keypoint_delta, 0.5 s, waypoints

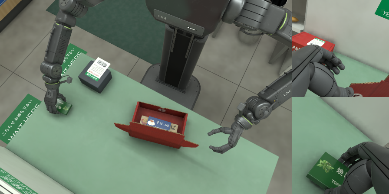R -401 1055 371, 14 98 -10, -36 -5 -93, 52, tips 13 8 105, 18 73 106, 3 73 105, -11 73 102, -22 71 92. L 253 848 165, -86 51 -3, -5 -1 100, 36, tips 13 -15 105, 18 -64 106, 4 -64 105, -10 -64 102, -23 -66 92. Base. Camera 1080, 1 93 37, 100 -1 0

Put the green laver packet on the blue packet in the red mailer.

R592434509486503435499480466t499518497i500491500m500494499r500497500l500500500 L500500501500500503501500494t500500500i500500500m500500500r500499500l500500500 B500500500
